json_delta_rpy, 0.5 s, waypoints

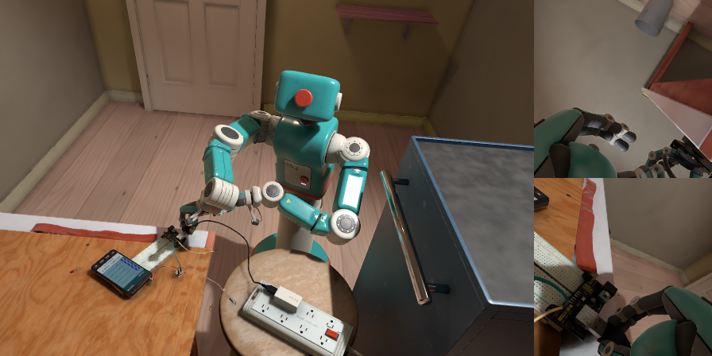R 491 -140 773, 23 -4 -97, -29 -96 -2, 11, tips 9 20 82, 14 40 83, 4 42 82, -6 28 37, -14 27 34. L 411 -122 772, 96 -28 2, 28 96 10, 20, tips 10 -16 82, 15 -46 83, 4 -46 83, -7 -26 44, -14 -26 40. Camera 953 245 1426, -71 -29 -64, -43 90 6

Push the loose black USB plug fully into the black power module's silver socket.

{"right": {"position": {"x": 0.0, "y": 0.1, "z": 0.0}, "grip": 0.00, "thumb": {"thumb_x": 2.6, "thumb_y": 15.9, "thumb_z": -5.9}, "index": {"index_x": -0.9, "index_y": -13.8, "index_z": -5.5}, "middle": {"middle_x": 0.0, "middle_y": -3.5, "middle_z": -1.4}, "ring": {"ring_x": 0.0, "ring_y": 0.1, "ring_z": -0.3}, "little": {"little_x": 0.4, "little_y": -1.0, "little_z": -0.1}}, "left": {"position": {"x": 17.0, "y": -1.8, "z": 2.4}, "thumb": {"thumb_x": 0.1, "thumb_y": 0.6, "thumb_z": 0.2}, "index": {"index_x": 0.6, "index_y": -0.2, "index_z": 0.2}, "middle": {"middle_x": 0.0, "middle_y": 0.6, "middle_z": 0.2}, "ring": {"ring_x": -0.1, "ring_y": -0.1, "ring_z": 0.0}, "little": {"little_x": 0.3, "little_y": -0.7, "little_z": -0.3}}}
